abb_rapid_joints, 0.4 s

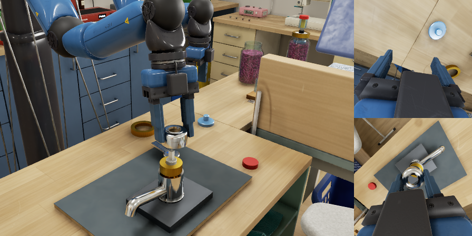R joints 18 36 79 -6 -101 24, 643 -425 175, 19 -18 -97, -70 -72 0, 49. L joints -23 24 87 0 -111 23, 531 22 102, 0 0 -100, 0 -100 0, 94. Torso joints 776. Base. Camera 865 -967 499, -33 83 -45, 92 38 3
T_ROB_R: MoveAbsJ [18.1,36.2,78.9,-6.4,-101.4,24.0], vmax, fine, tool0;
T_ROB_R: g_MoveTo 49.1;
T_ROB_L: MoveAbsJ [-23.2,24.1,87.3,0.0,-111.4,23.2], vmax, fine, tool0;
T_ROB_L: g_MoveTo 94.0;
Set_torso [775.9];
Set_base [0.0,0.0,0.0];

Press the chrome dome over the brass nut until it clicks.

T_ROB_R: MoveAbsJ [18.7,35.9,78.9,-6.5,-101.1,24.4], vmax, fine, tool0;
T_ROB_R: g_MoveTo 39.4;
T_ROB_L: MoveAbsJ [-23.2,24.0,87.4,0.0,-111.4,23.2], vmax, fine, tool0;
Set_base [-0.1,-0.1,0.0];
